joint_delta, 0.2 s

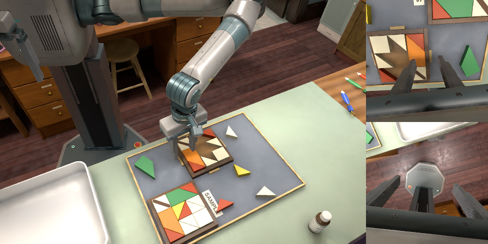R joints 109 11 -72 121 -63 98 -65, 361 24 319, 0 0 -100, 0 -100 0, 128. L joints -45 103 32 123 89 -73 71, 436 467 67, 0 0 -100, 49 -87 0, 53. Torso joints 723. Base. Camera 923 447 776, -65 3 -76, 4 100 0

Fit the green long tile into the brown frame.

R498501499502498499501500 L424611545542502567769500 T502 B500500500
